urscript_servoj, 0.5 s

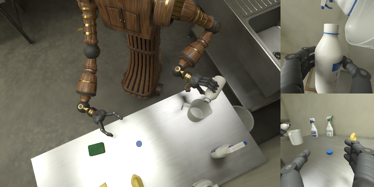R joints 38 -11 36 86 -71 -16, 668 122 1018, 18 98 0, 98 -18 0, 94, tips 0 -57 145, 23 55 147, 0 55 147, -23 55 147. L joints -39 41 126 122 98 -70, 297 583 1082, 26 97 0, 17 -4 -98, 63, tips 0 44 145, 23 -36 146, 0 -36 146, -23 -36 146. Torso joints 885. Camera 820 395 2191, -31 -17 -94, -36 93 -5
servoj([0.6618, -0.1980, 0.6271, 1.5058, -1.2401, -0.2869]) # right
rq_move(66) # right
set_thumb([0.000, -0.057, 0.145]) # right
set_index([0.023, 0.055, 0.147]) # right
set_middle([0.000, 0.055, 0.147]) # right
set_ring([-0.023, 0.055, 0.147]) # right
servoj([-0.6812, 0.7132, 2.1918, 2.1347, 1.7049, -1.2240]) # left
rq_move(128) # left
set_thumb([0.000, 0.044, 0.145]) # left
set_index([0.023, -0.036, 0.146]) # left
set_middle([0.000, -0.036, 0.146]) # left
set_ring([-0.023, -0.036, 0.146]) # left
set_torso([0.885])

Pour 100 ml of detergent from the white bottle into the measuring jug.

servoj([0.6611, -0.1976, 0.6284, 1.5061, -1.2406, -0.2865]) # right
rq_move(65) # right
set_thumb([0.000, -0.056, 0.145]) # right
servoj([-0.6834, 0.7214, 2.1997, 2.1426, 1.7126, -1.2550]) # left
rq_move(159) # left
set_thumb([0.000, 0.016, 0.139]) # left
set_index([0.023, -0.022, 0.144]) # left
set_middle([0.000, -0.022, 0.144]) # left
set_ring([-0.023, -0.022, 0.144]) # left
